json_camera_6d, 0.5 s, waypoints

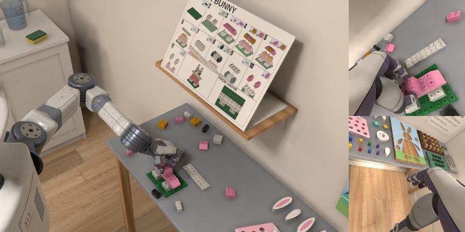R -25 439 887, 0 75 66, 100 -4 4, 96, tips 15 -12 123, 21 106 124, 4 106 125, -13 107 122, -28 104 102. L -26 183 1415, 2 75 66, -81 39 -43, 15, tips 15 -25 124, 16 -65 125, 7 -45 63, -10 -42 56, -22 -41 51. Base. Camera 1944, 0 -75 -66
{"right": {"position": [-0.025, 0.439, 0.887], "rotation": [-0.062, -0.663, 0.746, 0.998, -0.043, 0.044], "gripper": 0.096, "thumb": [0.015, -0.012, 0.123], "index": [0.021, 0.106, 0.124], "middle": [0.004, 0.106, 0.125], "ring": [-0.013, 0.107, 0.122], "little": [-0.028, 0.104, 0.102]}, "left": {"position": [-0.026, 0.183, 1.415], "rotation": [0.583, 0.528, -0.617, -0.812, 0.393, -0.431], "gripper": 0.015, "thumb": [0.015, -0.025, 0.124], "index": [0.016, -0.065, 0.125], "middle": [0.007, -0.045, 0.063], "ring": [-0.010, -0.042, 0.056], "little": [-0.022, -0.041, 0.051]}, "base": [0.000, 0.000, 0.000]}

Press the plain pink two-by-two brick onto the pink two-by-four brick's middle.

{"right": {"position": [-0.024, 0.438, 0.887], "rotation": [-0.062, -0.662, 0.747, 0.998, -0.044, 0.044], "gripper": 0.096, "thumb": [0.015, -0.012, 0.123], "index": [0.021, 0.106, 0.124], "middle": [0.004, 0.106, 0.125], "ring": [-0.013, 0.107, 0.122], "little": [-0.028, 0.104, 0.102]}, "left": {"position": [-0.026, 0.190, 1.421], "rotation": [0.583, 0.529, -0.616, -0.812, 0.391, -0.433], "gripper": 0.001, "thumb": [0.017, -0.041, 0.120], "index": [0.018, -0.048, 0.120], "middle": [0.007, -0.045, 0.063], "ring": [-0.011, -0.042, 0.056], "little": [-0.021, -0.041, 0.051]}, "base": [0.000, 0.000, 0.000]}
